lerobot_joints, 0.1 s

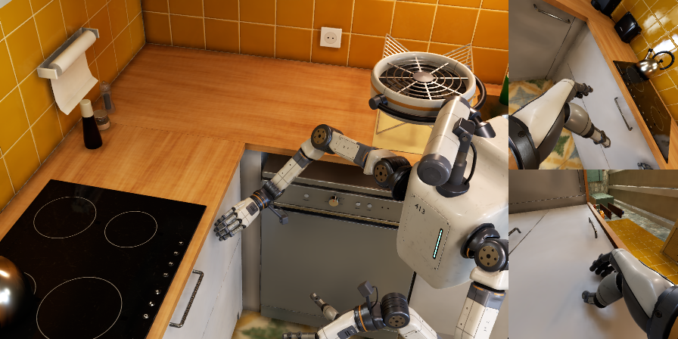R joints 16 83 -70 70 59 51 -17, 430 -501 824, 79 -26 -56, 56 69 47, 45, tips 15 17 124, 21 77 126, 4 77 125, -12 78 122, -27 80 109. L joints 30 19 -17 121 37 -76 96, 504 26 1035, 26 -91 -32, -87 -36 32, 96, tips 15 12 123, 21 -106 124, 4 -106 125, -13 -107 122, -28 -104 102. Torso joints 543. Camera 1048 718 2176, -40 -67 -62, -86 51 0
{"right_j1.pos": 15.6, "right_j2.pos": 83.4, "right_j3.pos": -69.6, "right_j4.pos": 69.9, "right_j5.pos": 59.4, "right_j6.pos": 51.2, "right_j7.pos": -16.9, "right_grip.pos": 47, "right_thumb_x.pos": 14.7, "right_thumb_y.pos": 16.9, "right_thumb_z.pos": 124.3, "right_index_x.pos": 20.9, "right_index_y.pos": 76.8, "right_index_z.pos": 125.6, "right_middle_x.pos": 3.6, "right_middle_y.pos": 77.4, "right_middle_z.pos": 125.1, "right_ring_x.pos": -12.5, "right_ring_y.pos": 77.7, "right_ring_z.pos": 121.8, "right_little_x.pos": -27.0, "right_little_y.pos": 79.8, "right_little_z.pos": 109.1, "left_j1.pos": 30.0, "left_j2.pos": 19.3, "left_j3.pos": -16.6, "left_j4.pos": 120.7, "left_j5.pos": 36.8, "left_j6.pos": -76.2, "left_j7.pos": 96.3, "left_grip.pos": 100, "left_thumb_x.pos": 15.0, "left_thumb_y.pos": 12.0, "left_thumb_z.pos": 123.1, "left_index_x.pos": 21.1, "left_index_y.pos": -105.6, "left_index_z.pos": 124.2, "left_middle_x.pos": 4.0, "left_middle_y.pos": -106.2, "left_middle_z.pos": 125.3, "left_ring_x.pos": -12.6, "left_ring_y.pos": -106.9, "left_ring_z.pos": 121.5, "left_little_x.pos": -28.2, "left_little_y.pos": -104.4, "left_little_z.pos": 102.2, "t1.pos": 542.7}

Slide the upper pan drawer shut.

{"right_j1.pos": 16.6, "right_j2.pos": 82.8, "right_j3.pos": -69.2, "right_j4.pos": 68.3, "right_j5.pos": 58.2, "right_j6.pos": 50.6, "right_j7.pos": -15.0, "right_grip.pos": 47, "right_thumb_x.pos": 14.8, "right_thumb_y.pos": 17.2, "right_thumb_z.pos": 124.3, "right_index_x.pos": 20.8, "right_index_y.pos": 76.4, "right_index_z.pos": 125.5, "right_middle_x.pos": 3.6, "right_middle_y.pos": 77.2, "right_middle_z.pos": 125.0, "right_ring_x.pos": -14.4, "right_ring_y.pos": 79.0, "right_ring_z.pos": 122.5, "right_little_x.pos": -27.1, "right_little_y.pos": 79.7, "right_little_z.pos": 109.1, "left_j1.pos": 30.1, "left_j2.pos": 19.2, "left_j3.pos": -16.7, "left_j4.pos": 120.5, "left_j5.pos": 36.7, "left_j6.pos": -76.2, "left_j7.pos": 96.3, "left_grip.pos": 100, "left_thumb_x.pos": 15.0, "left_thumb_y.pos": 12.0, "left_thumb_z.pos": 123.1, "left_index_x.pos": 21.1, "left_index_y.pos": -105.6, "left_index_z.pos": 124.2, "left_middle_x.pos": 4.0, "left_middle_y.pos": -106.2, "left_middle_z.pos": 125.3, "left_ring_x.pos": -12.6, "left_ring_y.pos": -106.9, "left_ring_z.pos": 121.5, "left_little_x.pos": -28.2, "left_little_y.pos": -104.4, "left_little_z.pos": 102.2, "t1.pos": 542.8}
